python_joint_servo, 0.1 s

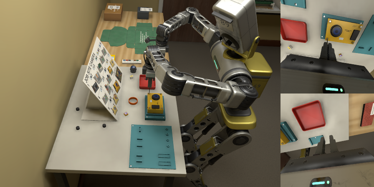R joints 103 69 -100 123 -84 89 -126, 360 -271 123, 0 0 -100, 0 -100 0, 16. L joints 103 6 -100 86 103 -82 -105, 419 -44 123, 0 0 -100, 6 100 0, 2. Torso joints 376. Base. Camera 476 947 942, 0 -75 -67, -100 -3 4
right.servo_j([1.806, 1.199, -1.745, 2.147, -1.474, 1.559, -2.204])
right.gripper.move(0.016)
left.servo_j([1.790, 0.100, -1.752, 1.501, 1.802, -1.428, -1.839])
left.gripper.move(0.002)
torso.move(0.376)
base.move(0.000, 0.000, 0.000)

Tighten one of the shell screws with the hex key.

right.servo_j([1.805, 1.199, -1.746, 2.148, -1.476, 1.557, -2.204])
left.servo_j([1.812, 0.095, -1.780, 1.500, 1.829, -1.407, -1.329])
left.gripper.move(0.000)
